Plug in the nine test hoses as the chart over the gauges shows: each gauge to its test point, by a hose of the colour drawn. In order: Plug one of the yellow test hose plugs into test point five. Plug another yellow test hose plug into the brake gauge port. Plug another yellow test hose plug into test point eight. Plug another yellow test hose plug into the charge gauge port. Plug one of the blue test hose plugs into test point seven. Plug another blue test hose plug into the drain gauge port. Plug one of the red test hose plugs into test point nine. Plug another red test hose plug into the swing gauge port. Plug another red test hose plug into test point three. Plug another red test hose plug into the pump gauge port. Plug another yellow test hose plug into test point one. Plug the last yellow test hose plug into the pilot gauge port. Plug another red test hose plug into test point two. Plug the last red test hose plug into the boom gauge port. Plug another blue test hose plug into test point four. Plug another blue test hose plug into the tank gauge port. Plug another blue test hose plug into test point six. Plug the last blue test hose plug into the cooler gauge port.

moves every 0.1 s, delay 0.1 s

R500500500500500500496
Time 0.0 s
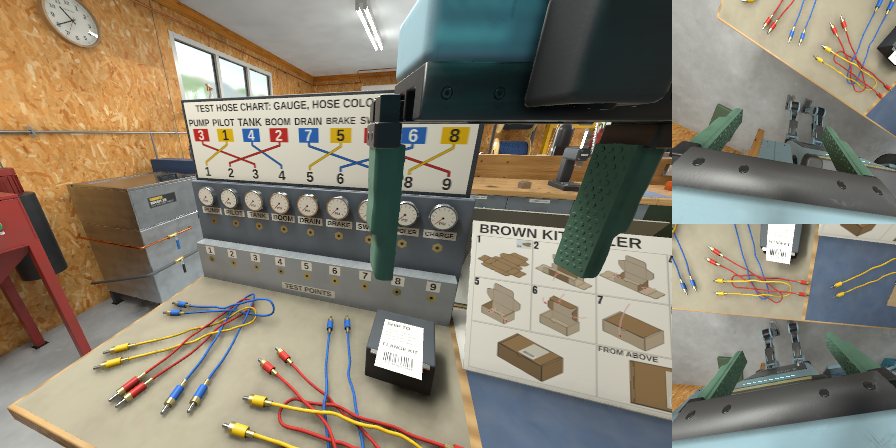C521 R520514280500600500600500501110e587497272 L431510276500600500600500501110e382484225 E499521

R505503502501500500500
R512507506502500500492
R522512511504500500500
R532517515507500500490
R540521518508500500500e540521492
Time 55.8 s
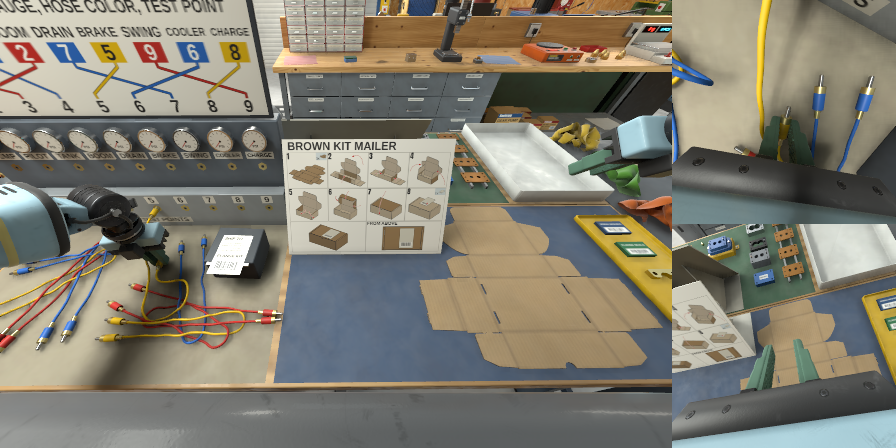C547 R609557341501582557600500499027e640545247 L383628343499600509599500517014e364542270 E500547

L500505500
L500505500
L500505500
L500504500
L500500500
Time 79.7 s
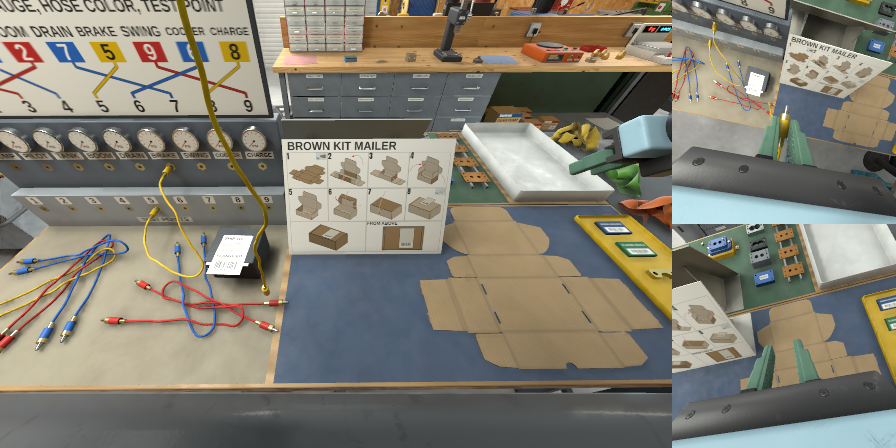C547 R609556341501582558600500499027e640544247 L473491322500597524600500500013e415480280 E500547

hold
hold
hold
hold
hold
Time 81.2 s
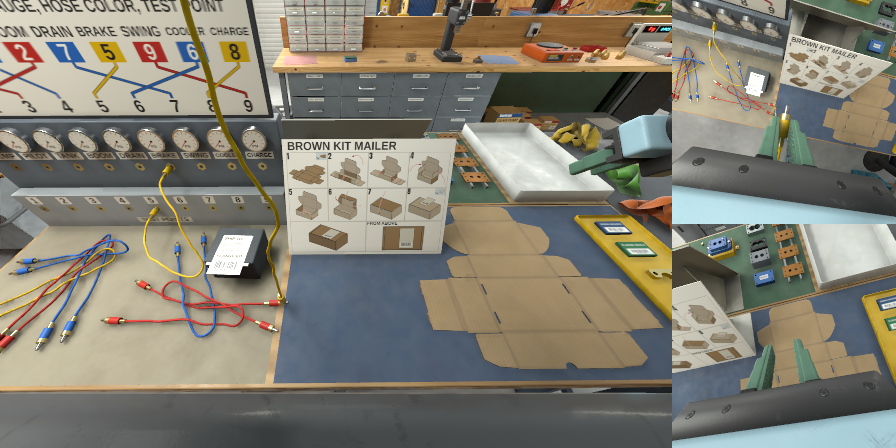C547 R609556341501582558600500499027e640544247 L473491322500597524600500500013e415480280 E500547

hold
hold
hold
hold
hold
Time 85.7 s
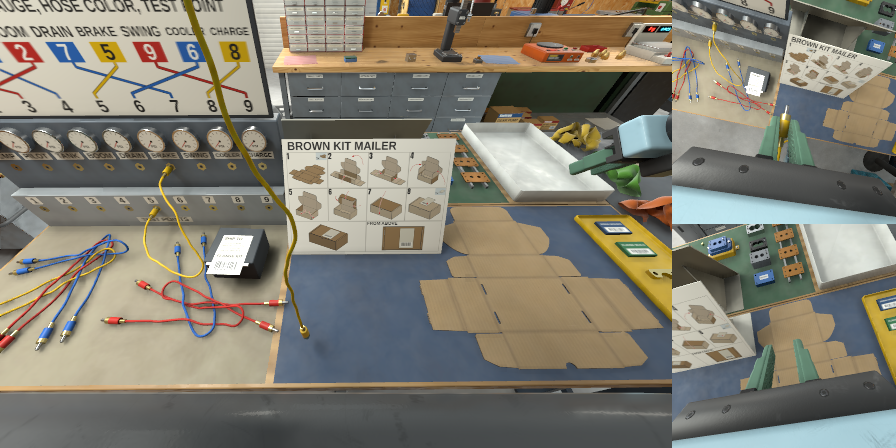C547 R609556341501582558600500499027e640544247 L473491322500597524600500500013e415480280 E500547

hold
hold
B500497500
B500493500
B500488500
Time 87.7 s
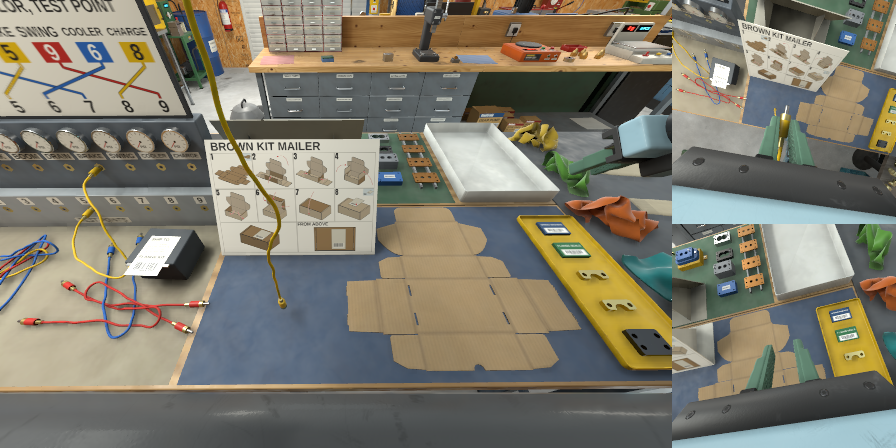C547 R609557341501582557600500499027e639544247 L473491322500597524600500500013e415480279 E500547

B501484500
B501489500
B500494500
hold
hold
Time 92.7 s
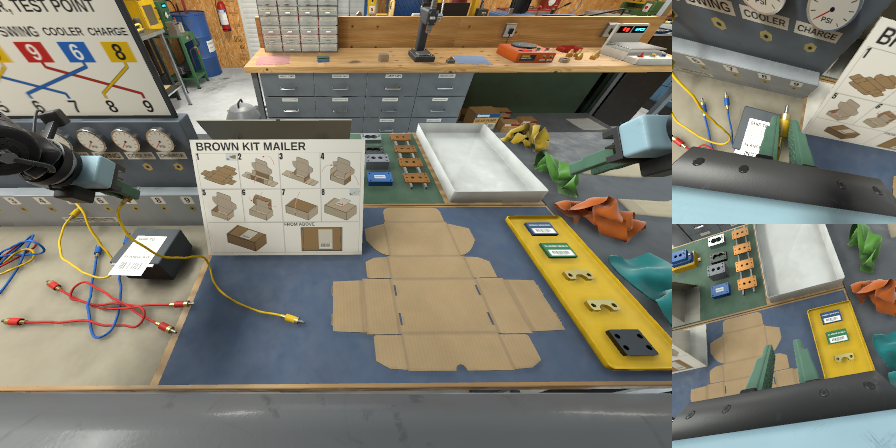C547 R609556341501582558600500499027e640544247 L388579351500585553600500500013e355535252 E500547

L475550521503500500500e504508512
L481545527
L487537530502500501500
L494527526
L498516519
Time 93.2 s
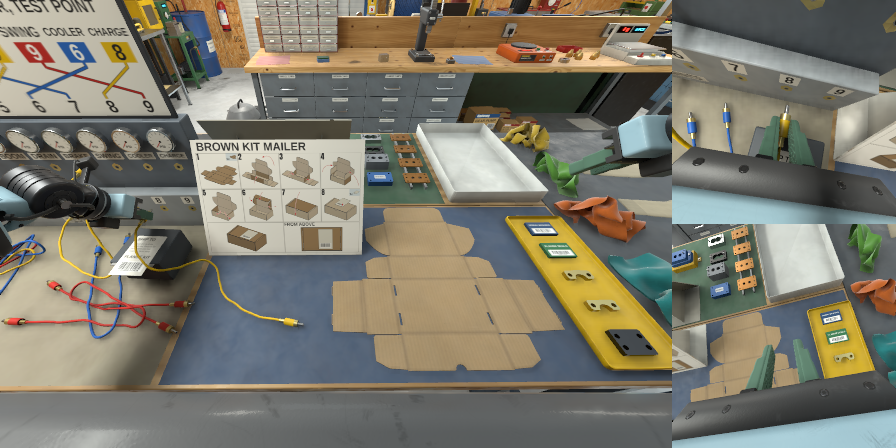C547 R609557341501582558600500499027e640544247 L376605363500582557600500500013e358541259 E500547

L500506510
hold
hold
L500500501
hold
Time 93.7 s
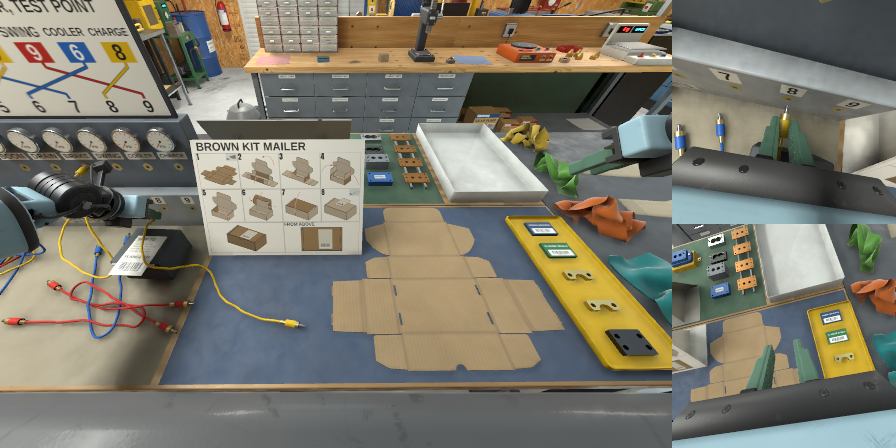C547 R609556341501582558600500499027e640544247 L375609368500582558600500500013e361542264 E500547

hold
hold
L501505503
L501509507
L501507510
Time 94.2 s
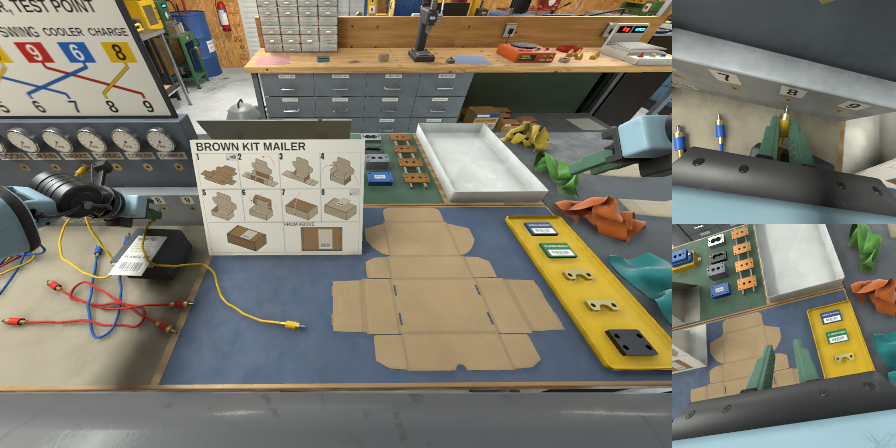C547 R609556341501582558600500499027e640544247 L375610369500582558600500500013e361542265 E500547

L500502512501499499500
L500499513
L500499514
L500499516
L500499517
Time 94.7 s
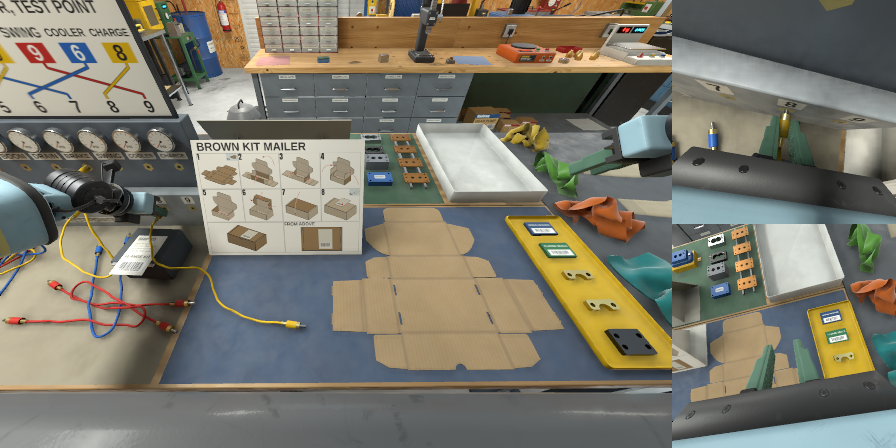C547 R609556341501582558600500499027e640544247 L375612374500582557600499501013e364544271 E500547

hold
hold
L500499508
L500500504
L500500503
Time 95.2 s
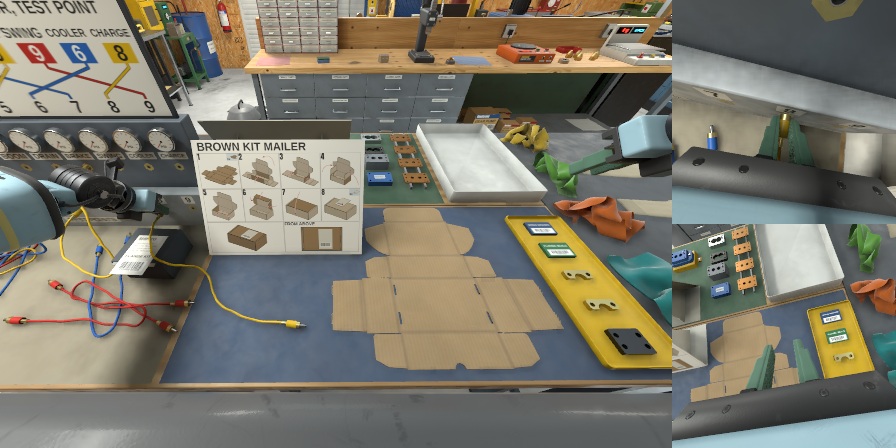C547 R609556341501582558600500499027e640544248 L375612376500583556600499501013e365544273 E500547

L500500502
L501500502
hold
hold
L501500499
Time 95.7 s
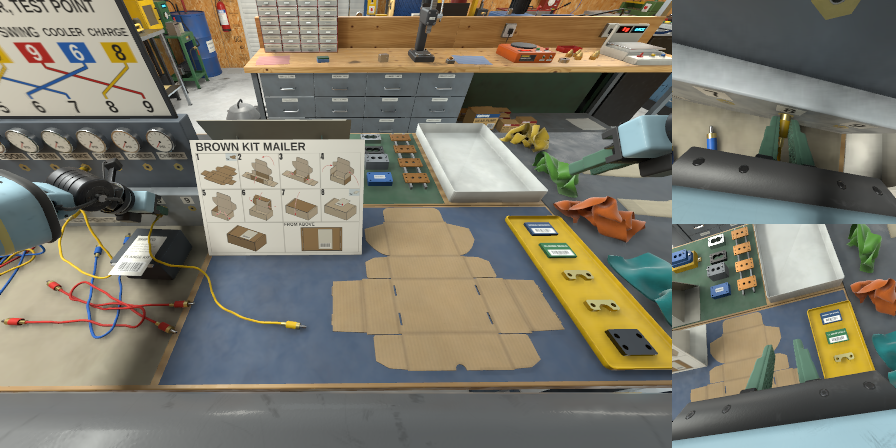C547 R609556341501582558600500499027e640544247 L375612375500582557600499501013e365544271 E500547

L501500497
L501500498
L501500500499500500513
hold
hold
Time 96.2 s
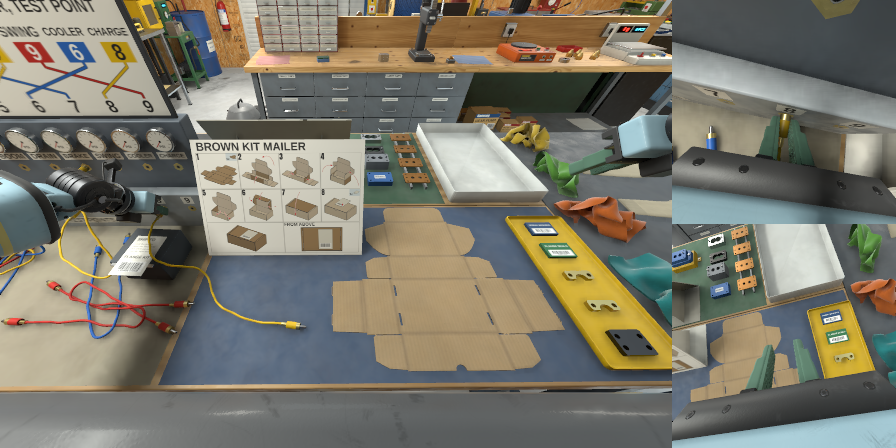C547 R609557341501582558600500499027e640544247 L375612375500582558600500501014e364544271 E500547

hold
L500498499
L500492496
L500483491e493490490
L499473485e489488482
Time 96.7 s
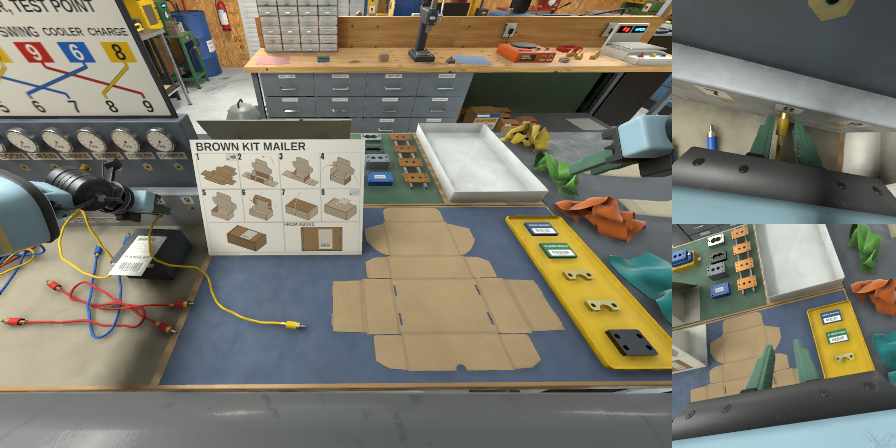C547 R609557341501582558600500499027e640544247 L376611374500582558600499501026e364543270 E500547

L500465481e487488476
L500460478e488486476
L500458478e489489475
L500459478
L500464480
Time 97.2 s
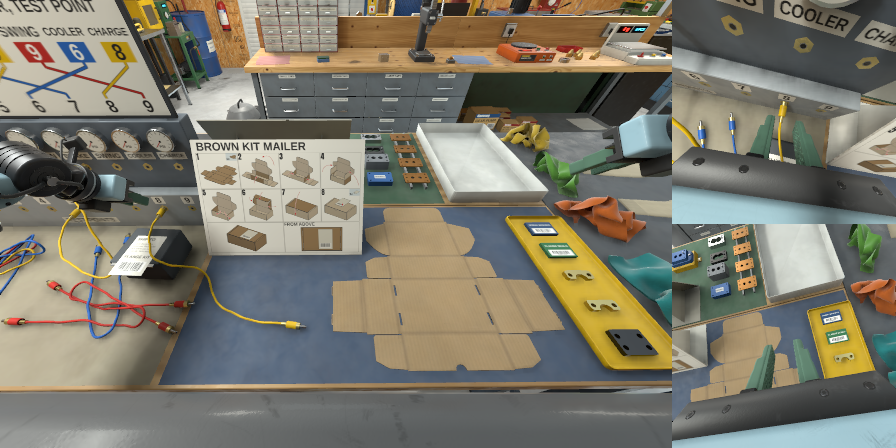C547 R609556341501582558600500499027e640544247 L375591364500582558600500501026e357537258 E500547

L500472485
L500481490
L500490495
hold
hold
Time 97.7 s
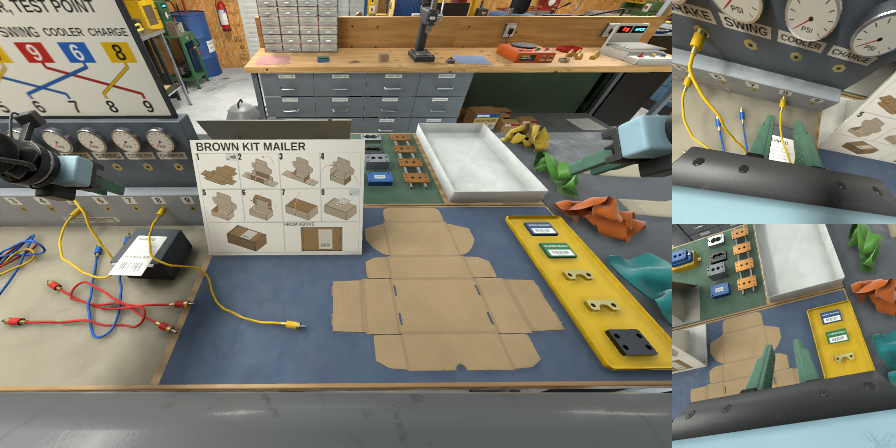C547 R609557341501582558600500499027e640544247 L375578356500582558600500501026e355535251 E500547

hold
L505497496
L510493491
L515489486
L519486482500501500500
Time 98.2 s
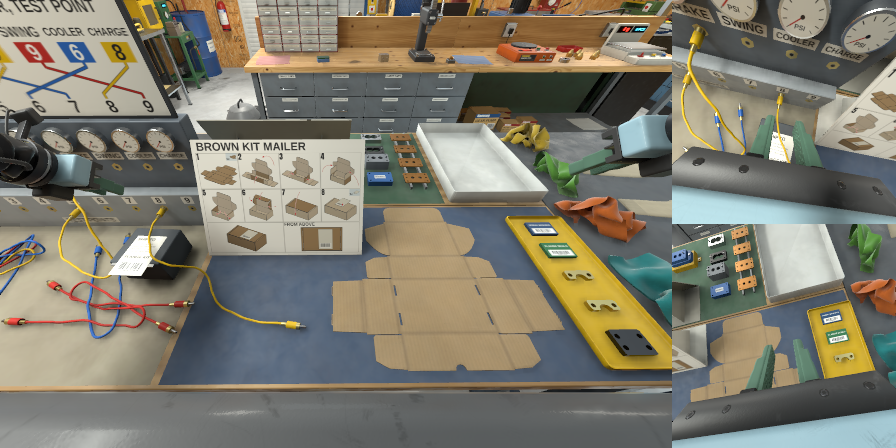C547 R609557341501582558600500499027e640544247 L378576353500582557600500501026e354535249 E500547

L520485480
L520486481500501500500
L516489485
L511492490
L505496495
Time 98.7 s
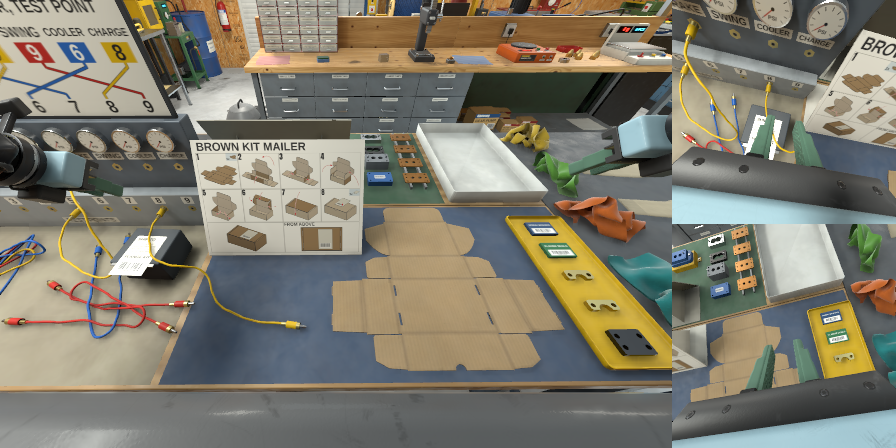C547 R609557341501582558600500499027e640544247 L388569344500582558600500499026e353535245 E500547

hold
hold
hold
B500501500
B500504500
B500506500
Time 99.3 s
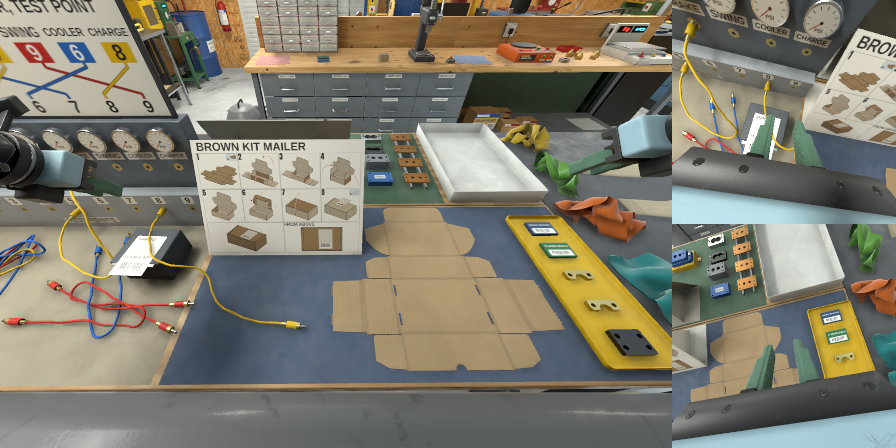C547 R609557341501582558600500499027e640544247 L389568343501582558600500499026e353535244 E500547

L499501500 B500509500
B500511500
B499513500
B499516500
B500518499
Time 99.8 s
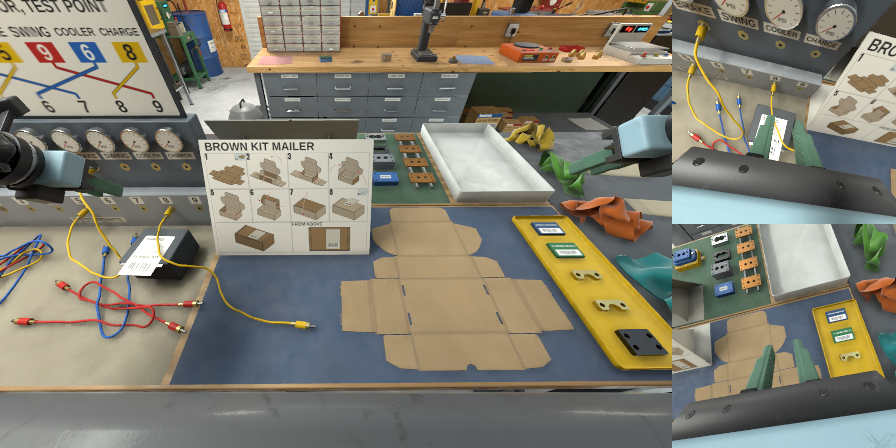C547 R609557341501582558600500499027e641544247 L389568343501582557600500499026e354535244 E500547

B500520499
B500523500
B499525500
B499526500
B499528500
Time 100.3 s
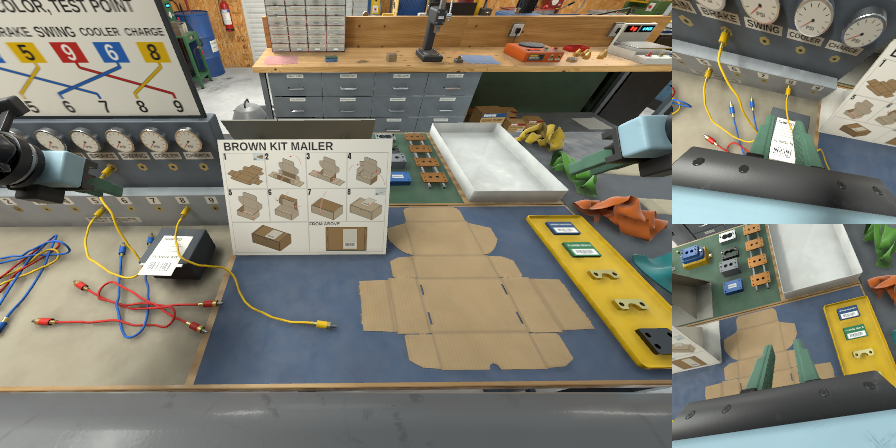C547 R609557341501582558600500499027e641544247 L389568343501582557600500499026e354535244 E500547

B500530500
B500532499
B499533499
B499534500
B499535500
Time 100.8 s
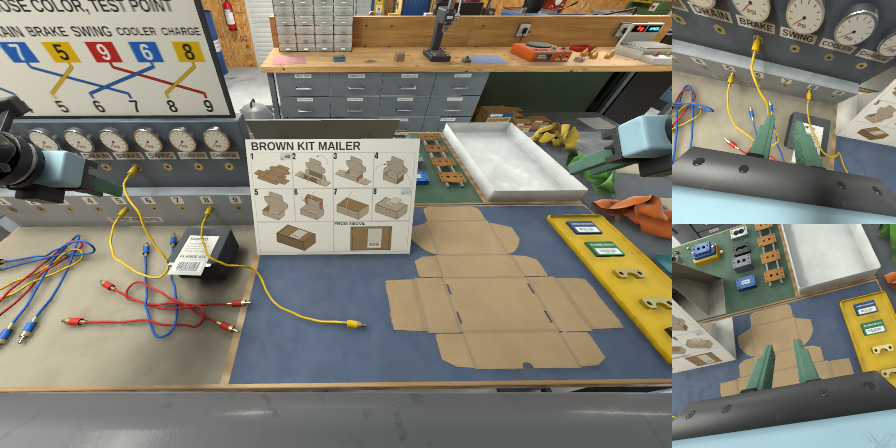C547 R609557341501582558600500499027e642544247 L389569343501582557600500499026e355535244 E500547

B499537499
B499538499
B500539500
B500539500
B499539499
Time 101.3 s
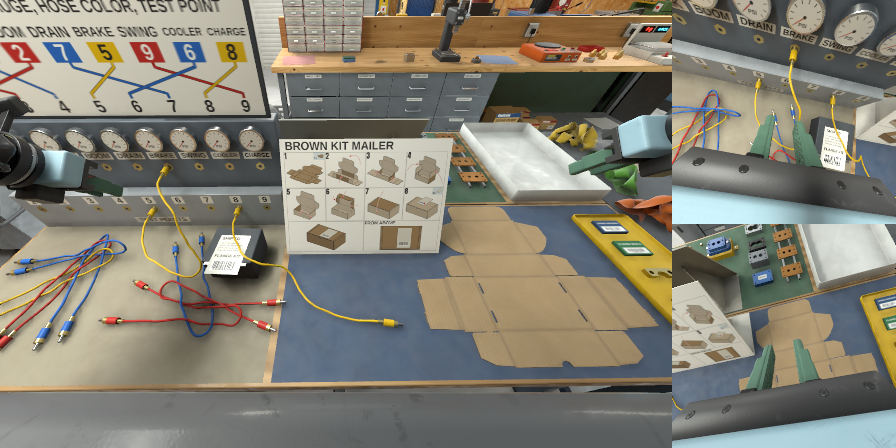C547 R609557341501582558600500499027e642544247 L389568343501582558600500499026e355535244 E500547

B499539499
B499540500
B499540500
B499539499
B499539499
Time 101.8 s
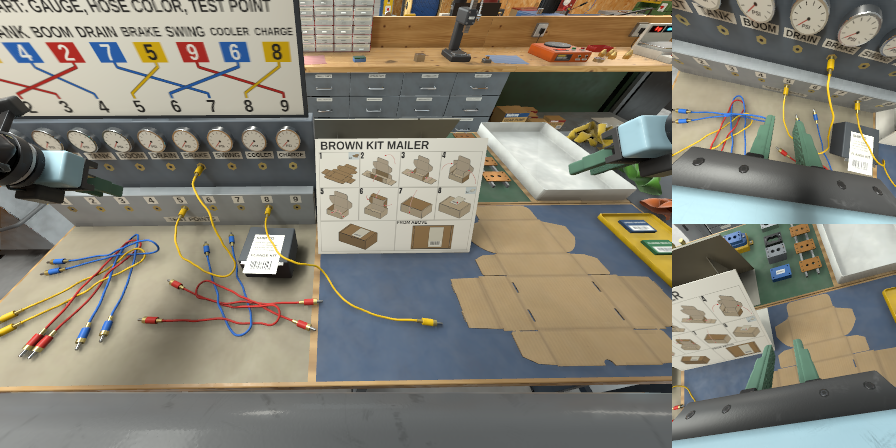C547 R609556341501582558600500499027e642544247 L389569343501582557600500499026e355535244 E500547

B499539500
B499538500
B499537499
B500536499
B500535500
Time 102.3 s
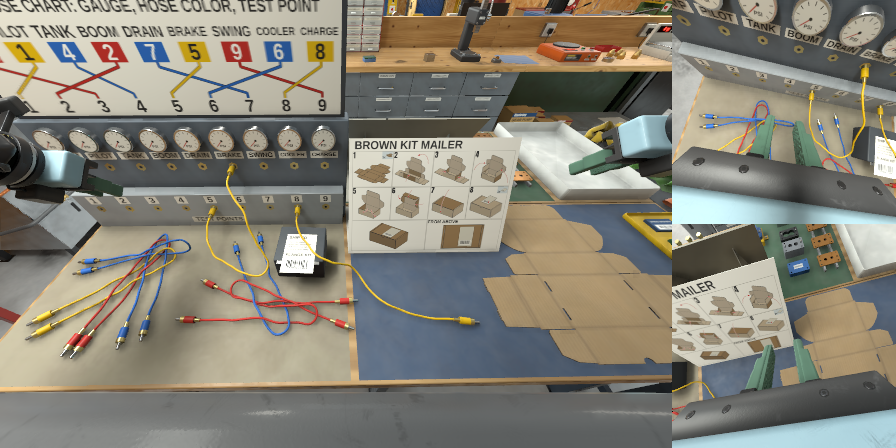C547 R609556341501582558600500499027e642544247 L389568343501582557600500499026e355535244 E500547

B499534500
B499532500
B499531499
B499530499
B500527500
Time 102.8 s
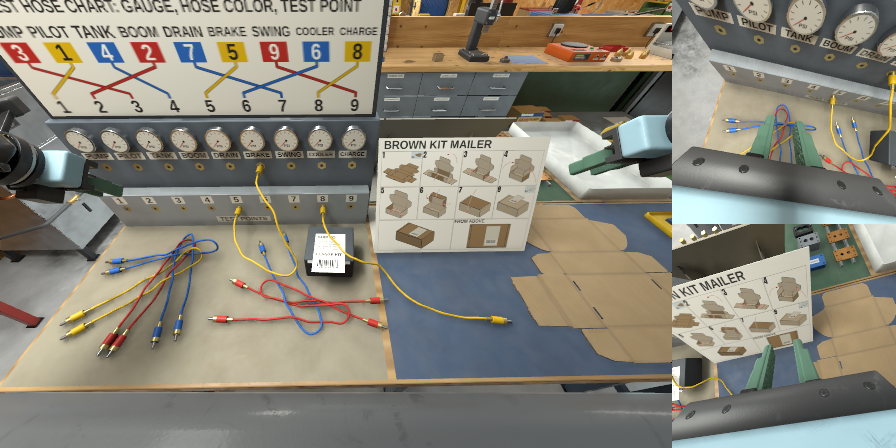C547 R609557341501582558600500499027e642544247 L389568343501582558600500499026e354535244 E500547

B500525500
B499523500
B499521500
B500519500
B500517499
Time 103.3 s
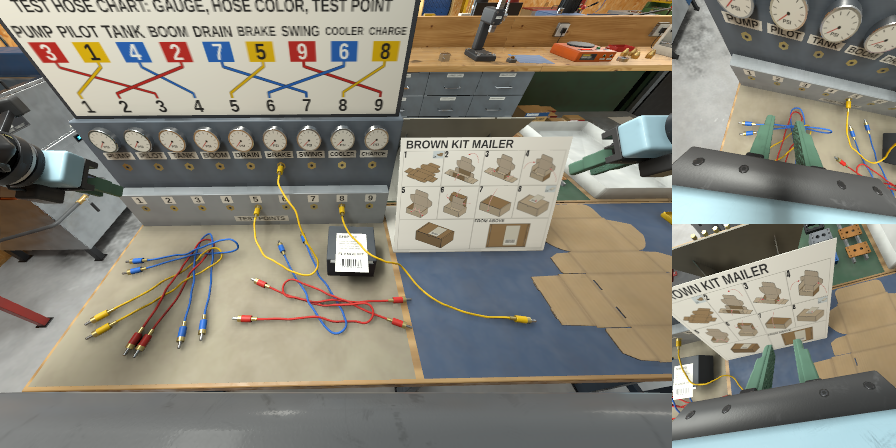C547 R609556341501582558600500499027e641544247 L389568343501582558600500499026e354535244 E500547

B500515499
B500513500
B500510500
B499507500
B499505500
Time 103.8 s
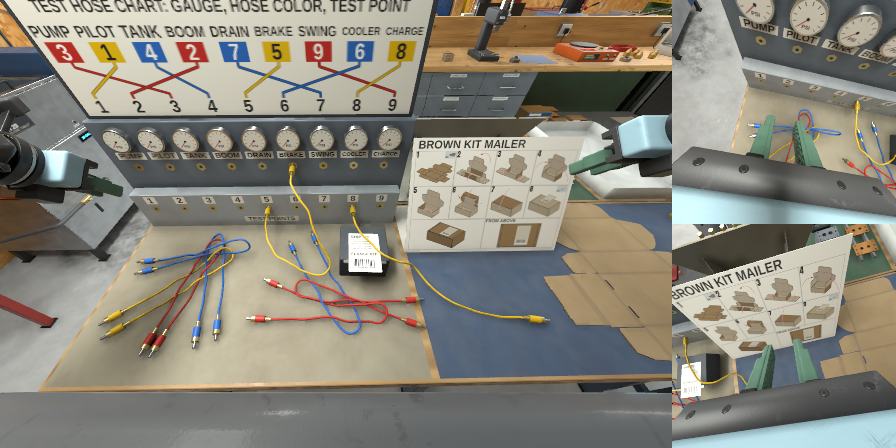C547 R609556341501582558600500499027e641544247 L389569343501582557600500499026e354535244 E500547

hold
hold
hold
hold
hold
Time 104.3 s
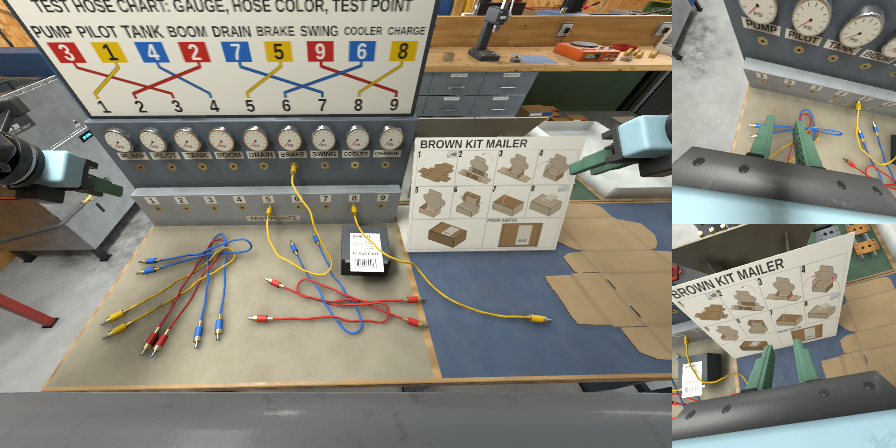C547 R609557341501582558600500499027e640544247 L389568343501582557600500499026e353535244 E500547

hold
R500506496500505500500
R501513491500511500500
R501521485500520500500
R501528479500529500500
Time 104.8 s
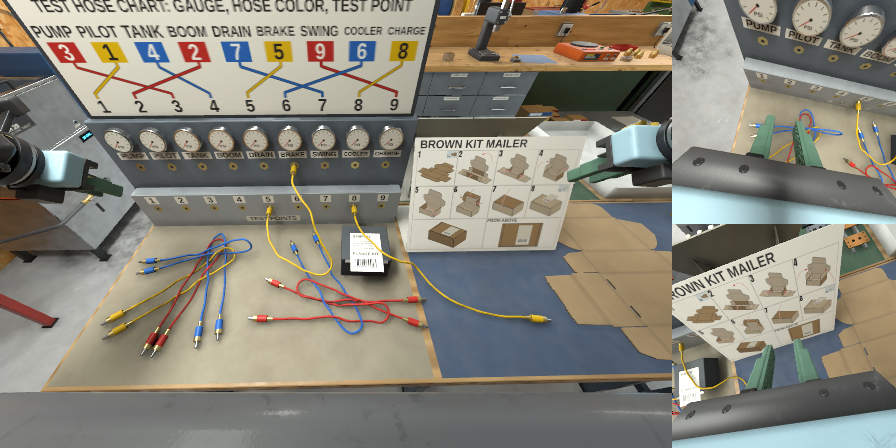C547 R609560338508582557599500487027e640544245 L389568343501582557600500499026e353535244 E500547

R501535475500534500500
R501539472500536500500
R501542470500538500500
R501543470500538501500
R501545470499538501500
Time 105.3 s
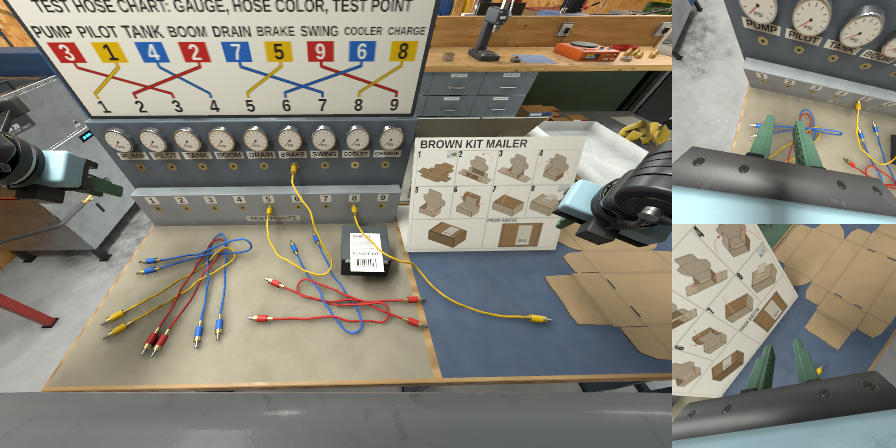C547 R609581324541582541570500429027e640549246 L389568343501582557600500499026e353535244 E500547

R502546470499538500500
R501547471500538500500e491521513
R501548472500537500500e493512512
R501548476500533500500e493509510
R501546481500528500500e494509509
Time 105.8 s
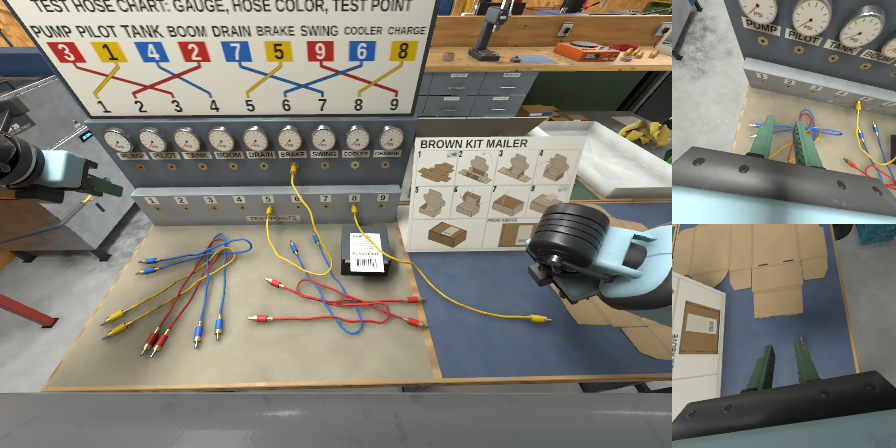C547 R610606308557582505508500400027e636559253 L389568343501582557600500499026e353535244 E500547

R500536488500516500500e496507505
R500525494500506501500
R499511498500501501500
hold
hold
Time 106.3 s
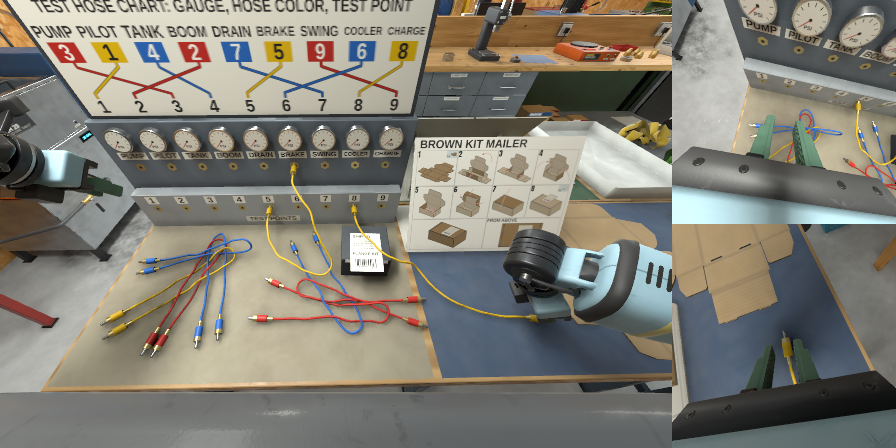C547 R610621304557582493487500401027e634562255 L389568343501582558600500499026e353535244 E500547

hold
R502509500
R504518499500500501500
R503520498
R502517499
R500511500
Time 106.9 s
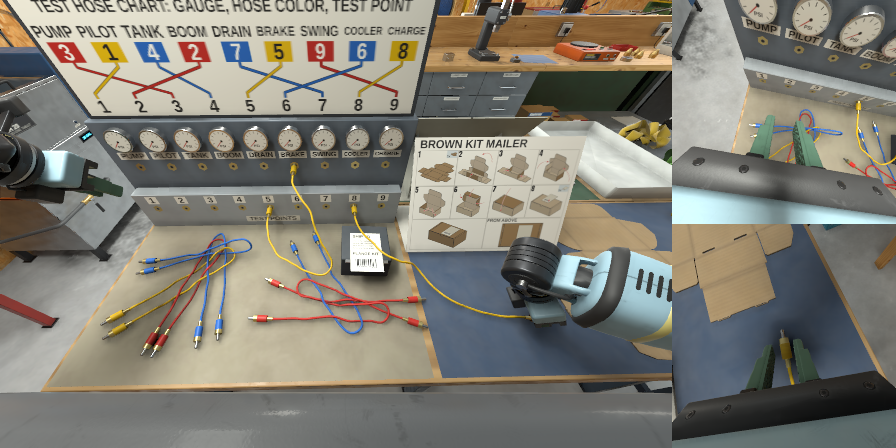C547 R611626303556582492487500401027e633564254 L389568343501582557600500499026e353535244 E500547

hold
hold
R500500500500501500473
hold
R500500500500500500500
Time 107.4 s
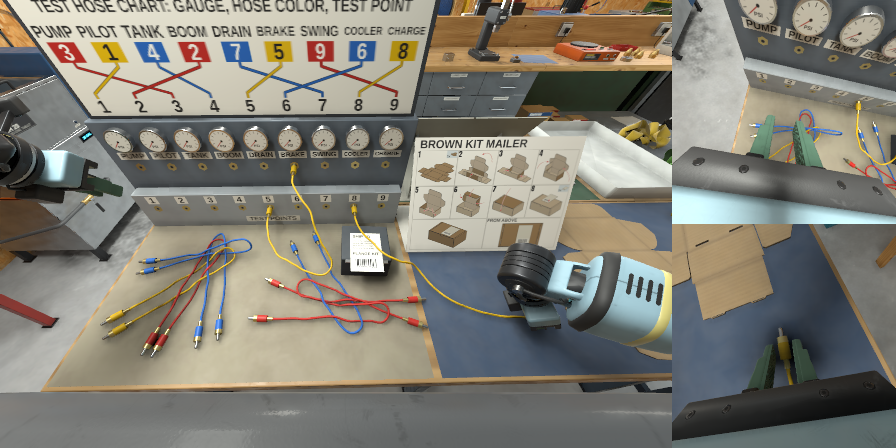C547 R611629303556582492487500401017e633565255 L389568343501582558600500499026e353535244 E500547

hold
hold
hold
R499489501
R497478503500499500500
R490466508500494500500
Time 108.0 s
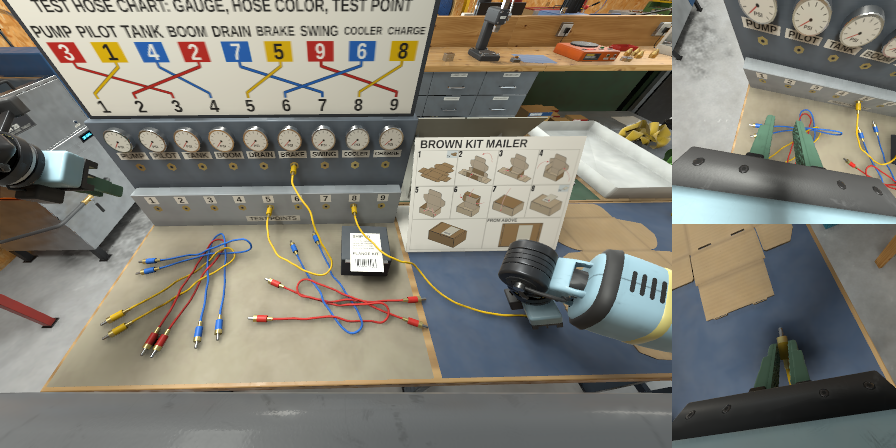C547 R611626303556582493487500401014e633565254 L389568343501582557600500499026e353535244 E500547

R481460514500488500500e497488514
R471459523500481500500e493481525
R463463528500476500500e489475532
R458467532500474500500e484471536
R456472533500474500500e481467536
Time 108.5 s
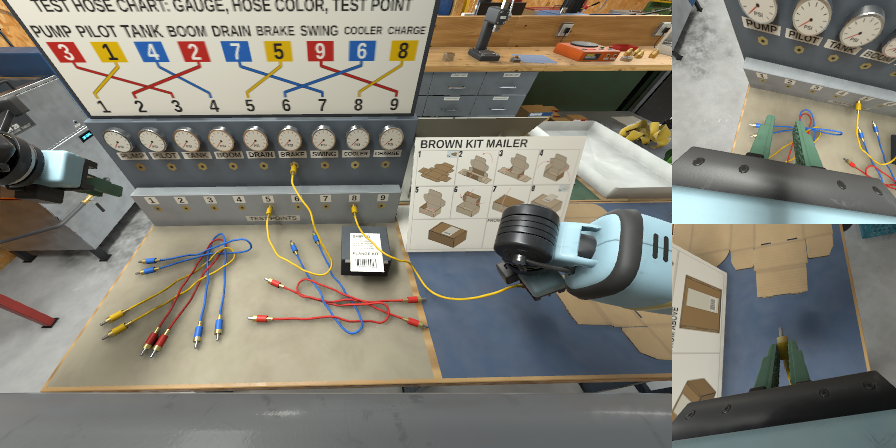C547 R597606314556582511519500402014e631556264 L389568343501582557600500499026e353535244 E500547

R455476534500473500500e479471533
R454477535500473500500e479481528
R454479536500473501500e478488525
R454480537501473501500
R454482536501474500500
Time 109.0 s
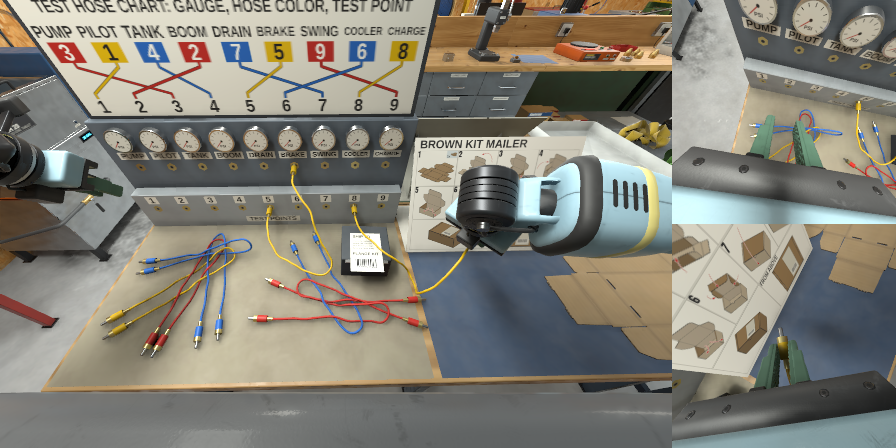C547 R572593334543582536564500424014e620543281 L389568343501582557600500499026e353535244 E500547

R453482537501473500500
R454484538500473501500
R454484538500473501500
R455486539500472501500e478499514
R456489541501472501500
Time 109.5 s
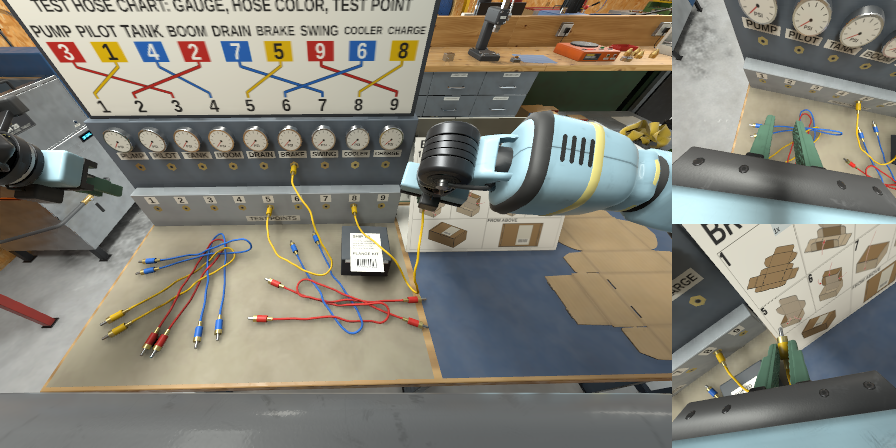C547 R547584355520583553594499465014e607538292 L389568343501582557600500499026e353535244 E500547

R461495541501474501500
R468500538501478500500
R480505530500487500500
R491507521
R498506511
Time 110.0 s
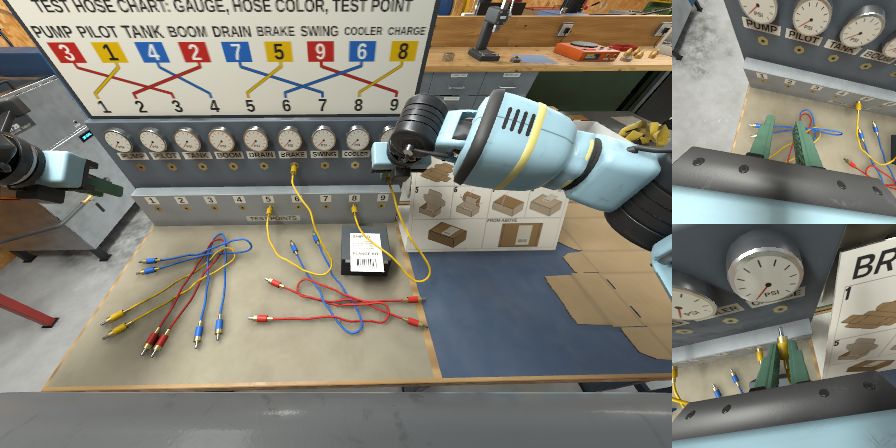C547 R530583374500583556600499501014e595539299 L389569343501582557600500499026e353535244 E500547

R500503503501500501500
R501501500
hold
hold
hold
R504500506499500500500
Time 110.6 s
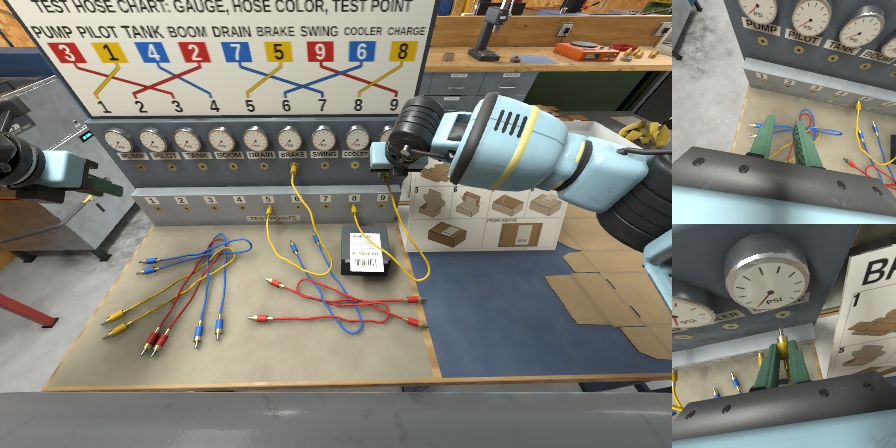C547 R530584376499582557600500501014e593540300 L389568343501582558600500499026e353535244 E500547

R506500511
R504500513499500500500
R502500513
R500499513
R500499514
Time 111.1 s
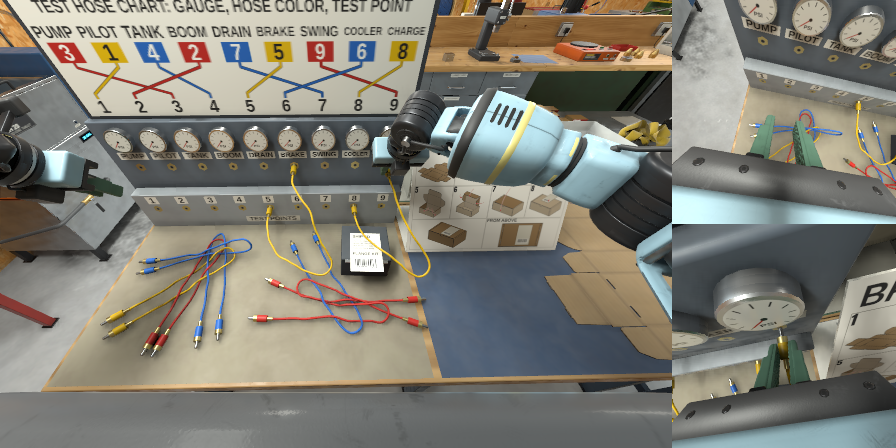C547 R532584381499583556600500502014e591540301 L389568343501582557600500499026e353535244 E500547

R501499516
R501499517
R501499516
R501499512
R501499509
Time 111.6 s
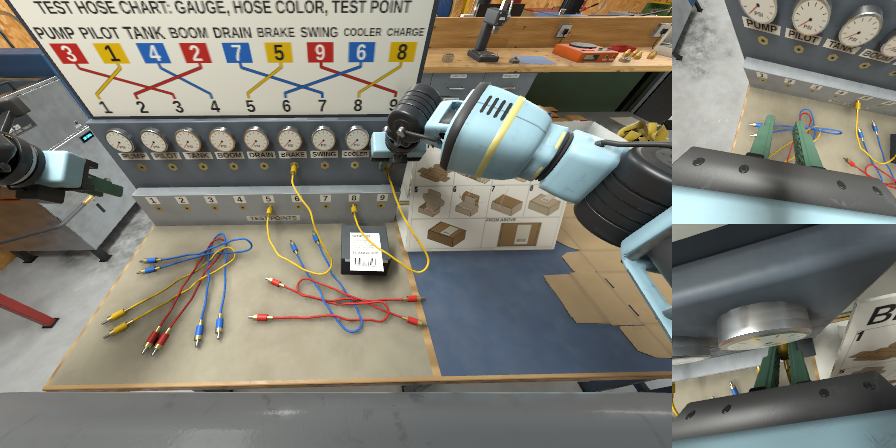C547 R532584386499585553600500502014e587540303 L389568343501582558600500499026e353535245 E500547

R501500505
R501500503
R501500502
hold
R500500502
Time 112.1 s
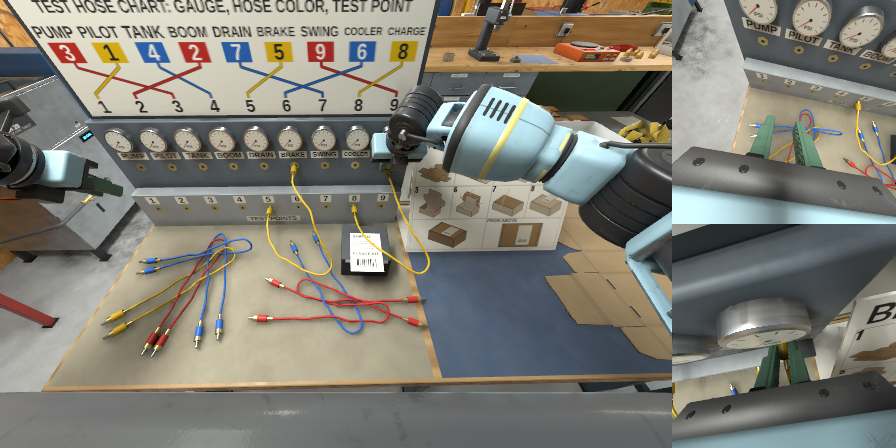C547 R532584384499584555600500502014e589540302 L389568343501582558600500499026e353535244 E500547

hold
hold
R501500500
R501500498
R500500499500500500500
R500500500499500500513
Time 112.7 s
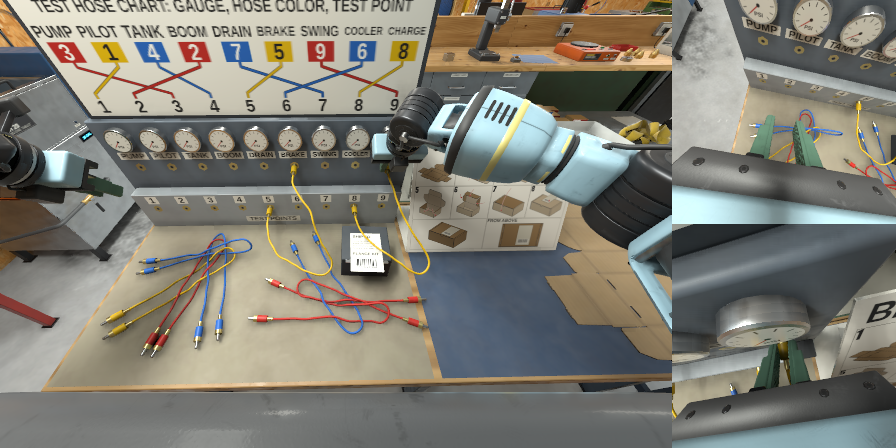C547 R532584384499583556600500502014e590540301 L389569343501582557600500499026e353535244 E500547

hold
hold
hold
hold
hold
R500492495 L498504500500495500500
